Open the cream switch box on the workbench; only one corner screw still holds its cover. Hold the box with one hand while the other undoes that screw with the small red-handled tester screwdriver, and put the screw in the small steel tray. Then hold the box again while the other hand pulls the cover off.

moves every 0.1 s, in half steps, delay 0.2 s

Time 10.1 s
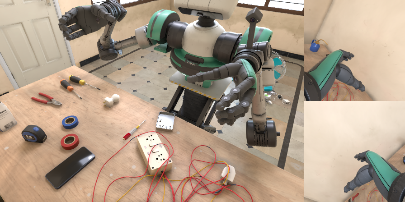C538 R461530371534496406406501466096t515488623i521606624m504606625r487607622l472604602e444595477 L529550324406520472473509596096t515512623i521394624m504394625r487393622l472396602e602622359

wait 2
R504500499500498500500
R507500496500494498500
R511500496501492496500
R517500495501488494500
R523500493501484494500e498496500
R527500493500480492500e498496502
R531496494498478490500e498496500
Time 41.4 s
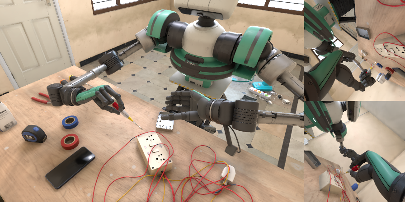C538 R474599365577553464561423518003t515536623i524555626m504555625r490541557l481537558e453600450 L515592355403520514479462410096t515512623i521394624m504394626r488396622l472399604e633588348

R514488499507500513500e489482506 L497500494527478482500
R522482500510502518500 L497500494538468476500
R530480498511502524500 L494502491551458468500
R534476497514502528500 L491502487558452464500
R536478497514502530500 L491506485562450461500
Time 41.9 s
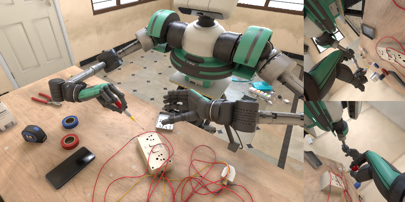C538 R478597365570563467570430513003t515536623i524555626m504555625r490541557l481537558e450596452 L514593353405533502493486401096t515511623i521397625m504395625r488394622l473399604e635586348

R538478497514504532500 L491510483564450461500e506480499
R538482497514504532500 L491510483564448461500
R538484497514502530500 L491512483563448459500
R538486497516502529500 L490516482563448459500
R538488497516502531500e500458480 L488520480566448461500
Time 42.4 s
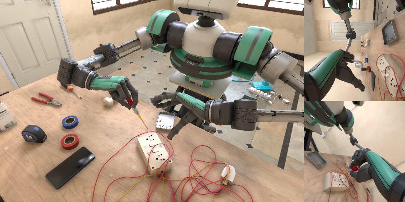C538 R487593364549584475587450503003t515536623i524555626m504555625r490541557l481537558e448588450 L512596349426566491541534415096t515511623i521397625m504395625r488394622l473399604e636582348

R538492497514502532500e502456479 L488524480566448461500
R538494497514504530500 L490528480563448459500
R538496497514504530500 L489532478563448459500
R538498497514502530500 L489538478563448459500
R534500495513502526500 L489542478564448461500e473490487
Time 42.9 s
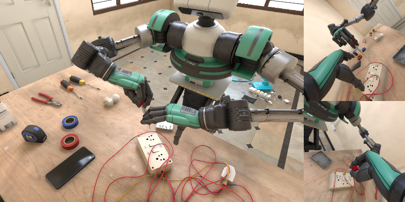C538 R496591364523596487597476495003t515536623i524555626m504555625r490541557l481537558e450578443 L510604344457590510584544470096t515511623i521397625m504395625r488394622l473399604e632579345

R528502497511502522500 L491542477562448461500e473486487
R520502498507502517500 L492538479554454465500
R514498499504500509500 L495532483545462471500
R506498501501500504500 L496524489533472479500
R502500502500500502500 L496514493522482486500
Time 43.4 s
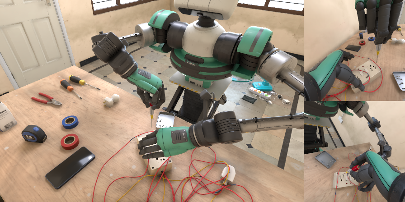C538 R502592363504600497600496492003t515536623i524555626m504555625r490541557l481537558e453572437 L508614340475588541596516523096t515511623i521397625m504395625r488394622l473398604e626577343

L500508498511492494500
L500502500
L500500500500500500500
L500498500
R500500500
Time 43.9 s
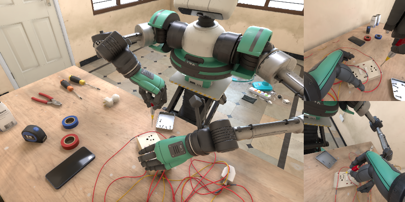C538 R502592363502600498600498492003t515536623i524555626m504555625r490541557l481537558e453572437 L508617338478582553592500539096t515511623i521397625m504395625r488394622l472398604e623578342

R500508500
R500518500
R500526500
R500530502
R500528502e495508507
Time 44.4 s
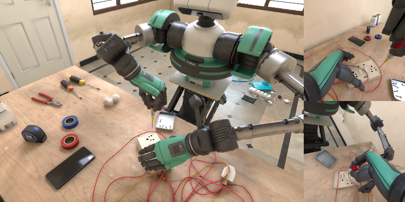C538 R503594363502600498600498492003t515536623i524555626m504555625r490541557l481537558e453573437 L508617338478582553592500538096t515511623i521397625m504395625r488394622l472398603e623578342

R498522502
R498512502
R497506505
R496502511
R495500515
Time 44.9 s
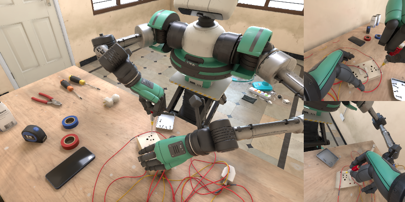C538 R502600364502600498600498492003t515536623i524555626m504555625r490541557l481537558e452575438 L508617338478582553592500538096t515511623i521397625m504395625r488394622l472397603e623578342

R493498518
R491498518
R493502518
R493508518
R493510516
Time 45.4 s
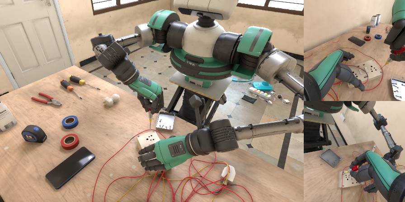C538 R500600368502600497600498492003t515536623i524555626m504555625r490541557l481537558e450576442 L508617338478582553592500538096t515511623i521397625m504395625r488394622l472397603e623578342

R495510515
R494508513
R496506513
hold
R502498500
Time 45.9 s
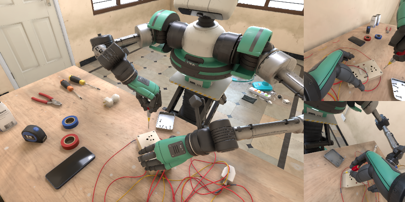C538 R499603371502600497600498492003t515536623i524555626m504555625r490541557l481537558e448578446 L508617338478582553592500538096t515511623i521397625m504395625r488394622l472397603e623578342

R509490492
R510484488
R510478490
R509474492500498500500
R507480496500494500500
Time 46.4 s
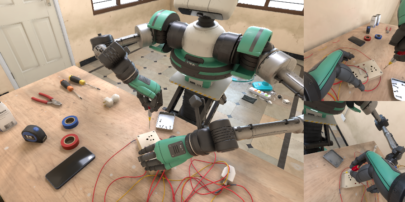C538 R500601370502600498600498492003t515536623i524555626m504555625r490541557l481537558e449577445 L508617338478582553592500538096t515511623i521397625m504395625r488394622l472397603e623578342

R505488495500488500500
R507492493500478500500e515488475
R508492490500470502500
R512492489500464502500
R512494489500462502500
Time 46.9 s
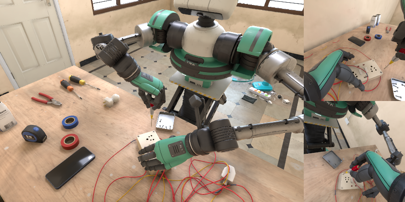C538 R502597368502600498600498504003t515536623i524555626m504555625r490541557l481537558e451575440 L508617338478582553592500538096t515511623i521397625m504395625r488394622l472397603e623578342

R508496490500460502500
R505500493499460504500
R502502498499462504500
R500504500500462502500e522480475
R500504500500462502500e520468478
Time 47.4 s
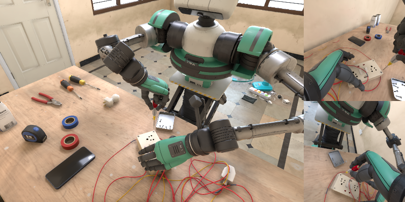C538 R504596366500600498592500538003t515536623i524555626m504555625r490541557l481537558e459573430 L508617338478582553592500538096t515511623i521397625m504395625r488394622l472397603e623578342

R500504500500466502500e517468484
R500502500500474502500
R500502502500482502500e511484492
hold
hold
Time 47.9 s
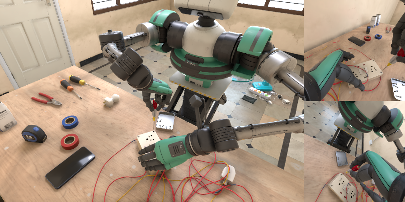C538 R504597366499600498577501564003t515536623i524555626m504555625r490541557l481537558e464566424 L508617338478582553592500538096t515511623i521397625m504395625r488394622l472397603e623578342

hold
L500506500
L500512500
L500524500
L500532500
L500540502
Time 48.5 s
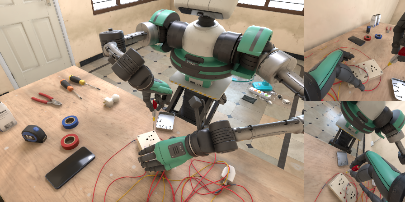C538 R504597366499600498576502565003t515536623i524555626m504555625r490541557l481537558e464566424 L508618338478582553592500538096t515511623i521397625m504395625r488394622l472397603e623578342

L500542500498498500500
L502538502
L500528500
L500520502
L500512500
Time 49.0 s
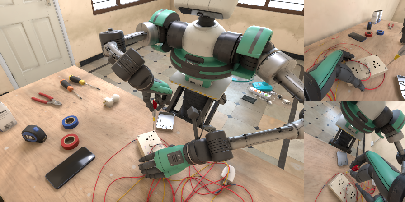C538 R504597366499600498576502565003t515536623i524555626m504555625r490541557l481537558e464566424 L508628338478582552592500539096t515511623i521397625m504395625r488394622l472397603e623581342

hold
hold
hold
Lt500495501i500501500m500503500r500501500l500502501
Lt500490501i500507500m500509500r500507500l500506503
Lt500486501i500510500m500513500r500511500l500510505
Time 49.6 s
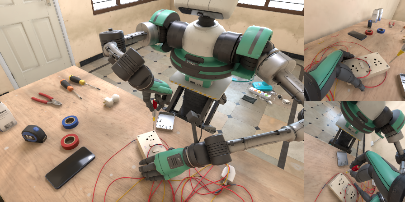C538 R504597366499600498576502565003t515536623i524555626m504555625r490541557l481537558e464566424 L508631338478582552592500539096t515510623i521398625m504396625r488394622l472398604e623582342

Li500509499m500513500r500511500l500511504
Lt500502502i500499500m500503501r500508500l500510502
Lt500491501i500505501m500504500r500506500l500499500
Lt501476500i500513501m500507499r500504500l500497500
Lt501462498i500520500m500510499r500504500
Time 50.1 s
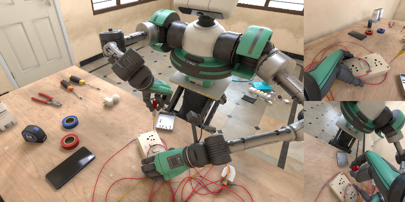C538 R504597366499600498576502565003t515536623i524555626m504555625r490541557l481537558e464566424 L508631338478582552592500539081t515502626i521405626m504408625r488408622l472411609e623582342

Lt502467497i500518500m500510500l500502501
Lt502468496m500511499r500505500
hold
Lt502468496i499518499l500501500
Lt502467496i499519499m500512499l500502500
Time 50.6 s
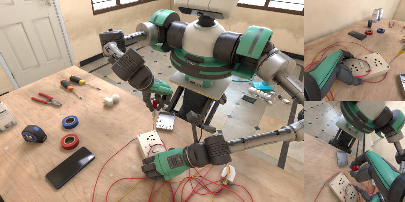C538 R504597366499600498576502565003t515536623i524555626m504555625r490541557l481537558e464566424 L508631338478582552592500539070t515495626i521410626m504409625r488408622l472410609e623582342

hold
Lr500505500
Ll501499499
hold
L500502502r500505500
hold
L500504500
hold
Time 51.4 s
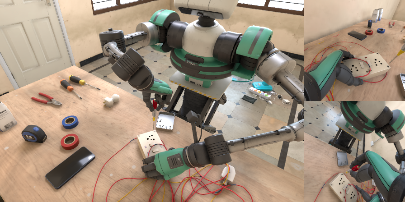C538 R504597366499600498576502565003t515536623i524555626m504555625r490541557l481537558e464566424 L508631338477582552592500539070t516496626i521411626m504410625r488409622l472414610e623582342

Ll500499499
hold
R500500498
R502500500502508500500e495492505 Lr500505500
R502502500502520498500e486484513 Lm500511499
R500502500504542497500
R500502500503560495500 L500502502i500518499
R500504502503576495500
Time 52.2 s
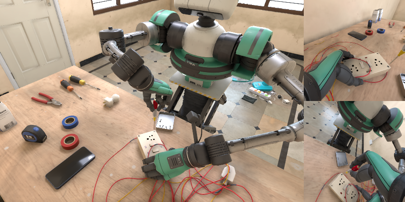C538 R505597366500600499582501557003t515537623i524555626m504555625r490541557l481537558e462564427 L508631338477582552592501539070t516496626i521411626m504410625r488410621l472415610e623583342

R500502502501588496500
R500498502499596494500e443502583
R500498502499598494500
R501498504499596494500
R503500504499596494500e467476580
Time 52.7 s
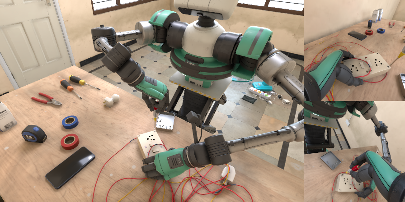C538 R505598366503600500600497495003t515537623i524555626m504555625r490541557l481537558e451566440 L508631338477582552592501539070t516496625i521411626m504410625r488410621l472415610e623583342

R502498502499596494500 Lm500512499
R502498502499596494500
R502498502499594494500e498448539
R502498502499594494500 Lt501465495
R502498502499594494500
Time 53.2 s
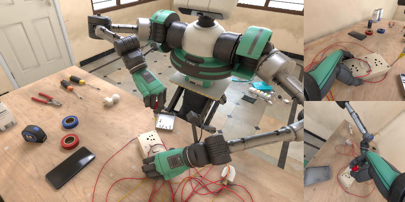C538 R505598366506600495553493416003t515537623i524555626m504555625r490541557l481537558e444556460 L508631338477582552592501539070t516496625i521411626m504410625r488410621l472415610e623583342

R502500500499596494500 Li499519499l501499499
R502500498501598496500e529458449 Ll501500499
R502500498501598496500 Lm500513499l501500499
R500502498501598496500e552458422 Lt501464495i500520499l501500499
R500502498501598496500 Ll501499499
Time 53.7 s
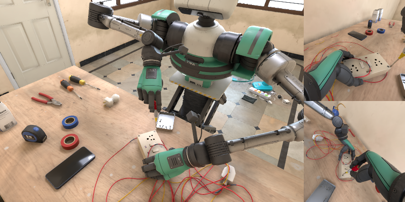C538 R505598366505599490471492405003t515537623i524555626m504555625r490541557l481537558e449545452 L508631338477582552592501539070t516496625i521411626m504411625r488410621l472416611e623583342

R500502498502598498500e570460419 Lr500505500l500499499
R500504498502598498500 Ll500499499
R500502498502590498500e568484432 Ll501499499
R502502500504578497500e559490446 Ll501499498
R500500500504560497500e550480466
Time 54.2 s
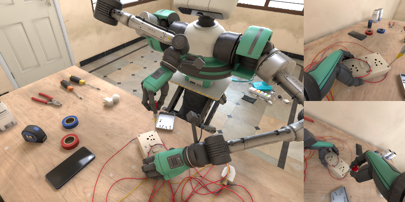C538 R505599366499599487409494460003t515537623i524555626m504555625r490541557l481537558e465538433 L508631338477582552592501539069t516496625i521411626m504411625r488410621l472416611e623583342

R500500500502540498500
R500500500500520500500
hold
R500500500500502500500
hold
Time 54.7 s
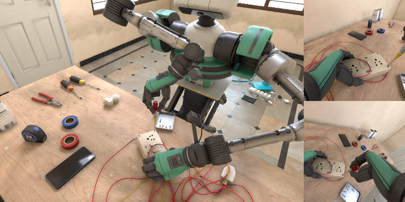C538 R505599366496599489400496498003t515537623i524555626m504555625r490541557l481537558e472536428 L508632338477582552592501539069t516496625i521411626m504411625r488410621l472415609e623583343

hold
R500502502504498499500
R499504504
R499504504504500497500
R500504502
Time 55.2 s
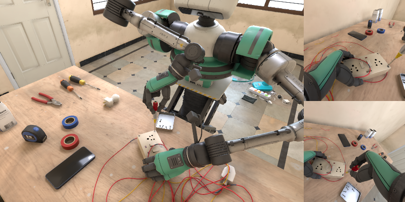C538 R505599366496599490400496498003t515537623i524555626m504555625r490541557l481537558e472536428 L508632338477582552592501539069t516496625i521411626m504411625r488410621l472415609e623583343

R500504500500500500500
hold
R500502500
R500504500
hold
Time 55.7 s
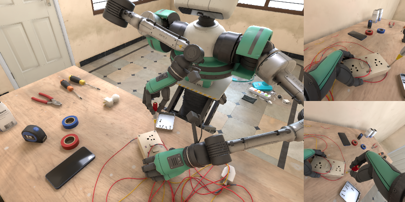C538 R505600366497600491400497498003t515537623i524555626m504555625r490541557l481537558e472537428 L508632338477582552592501539069t516496625i521411626m504411625r488410621l472415609e623583343

hold
R500500500
R500496500500498500500
R500494500500488500500e500490508
R500494500500478500500
R498498502500472502500
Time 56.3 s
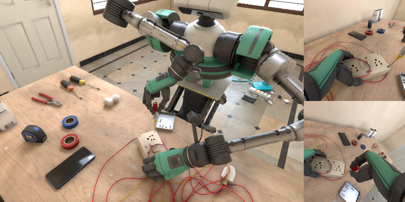C538 R506600366497600491400497496003t515537623i524555626m504555625r490541557l481537558e472536429 L508632338477582552592501539069t516496625i521411626m504411625r488410621l472415609e623583343

R498498500500472502500
R500500500500472502500
R500500500500474500500
R500500502500482500500
hold
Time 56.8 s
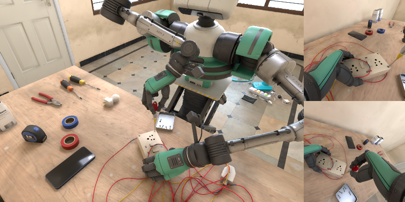C538 R505600366498600491404495472003t515537623i524555626m504555625r490541557l481537558e468535433 L508632338477582552592501539069t516496625i521411626m504411625r488410621l472415609e623583342

hold
L500502500
hold
R500500498498500500500
R501500496
R502502498
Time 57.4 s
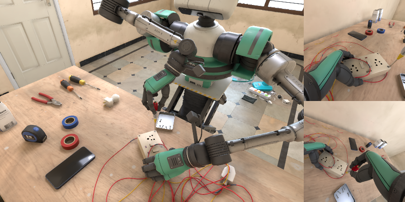C538 R505600367498600491406495467003t515537623i524555626m504555625r490541557l481537558e467535434 L508632338477582552592501539069t516496625i521411626m504411625r488410621l472415609e623583342

hold
R500502500
hold
hold
R498500498500498500500
R496500499500496500500
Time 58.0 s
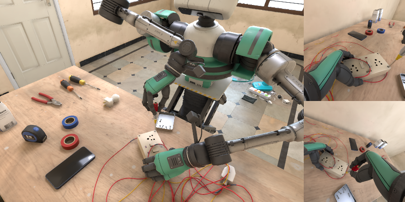C538 R506600366498599490406495467003t515537623i524555626m504555625r490541557l481537558e467536433 L508632338477582552592501539069t516496625i521411626m504411625r488410621l472415609e623583342

R496500501500494500500
R498500500500494500500
R498500498500494500500
R500502498500490500500
R502502502500486502500
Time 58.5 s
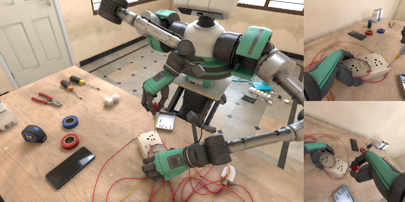C538 R505600366499599490407495463003t515537623i524555626m504555625r490541557l481537558e466536434 L508632338477582552592501539069t516496625i521411626m504411625r488410621l472415609e623583342

R502502502498490502500
hold
R498500500500498500500
R498500500
hold
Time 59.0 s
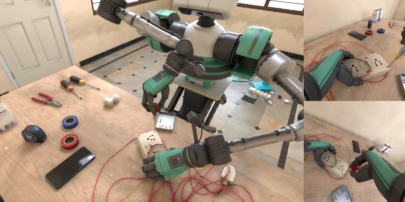C538 R505601366498599489410494457003t515537623i524555626m504555625r490541557l481537558e465536435 L508632338477582552592501539069t516496625i521411626m504411625r488410621l472415609e623583342

R500500500500492500500
R502502500500454502500e472500534
R502502502501410504500
R501500504501386504500e426526592
R501500504501382504500
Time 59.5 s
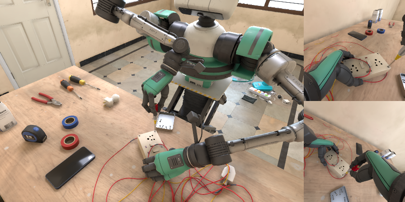C538 R505601366500599490428493431003t515537623i524555626m504554624r490541557l481537558e459537442 L508632338477582552592501539069t516496625i521411626m504411625r488410621l472415609e623583342

R501500504499390504500e445542582
R500500502499398504500e466528564
R500500500498406502500
R500500498498412502500
R498500498498418502500e485536507
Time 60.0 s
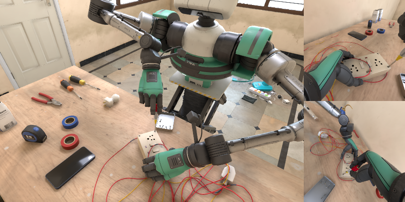C538 R506601367503600493515492401003t516536623i524555626m504554624r490541557l481537558e447545460 L508632338477582552592501539069t516496625i521411626m504411625r488410621l472415609e623583342

R498500498498416502500
R498500498501412504500
R498500498501408504500
R498500498499398504500e515544434
R498502498499388506500
